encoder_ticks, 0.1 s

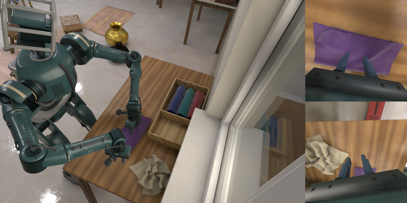R joints 94 36 -103 88 94 -80 -50, 509 -177 118, -1 0 -100, -98 -21 1, 31. L joints 80 22 -100 88 80 -76 64, 467 67 26, 0 0 -100, 7 100 0, 42. Torso joints 372. Base. Camera 780 -563 1102, -21 62 -76, 92 39 6
3120,2457,871,3055,3116,1143,1474,31,2954,2303,909,3053,2963,1187,2779,42,372,0,0,2048

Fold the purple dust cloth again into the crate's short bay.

3119,2457,871,3055,3115,1144,1473,31,2953,2301,909,3052,2962,1188,2776,42,372,0,0,2048
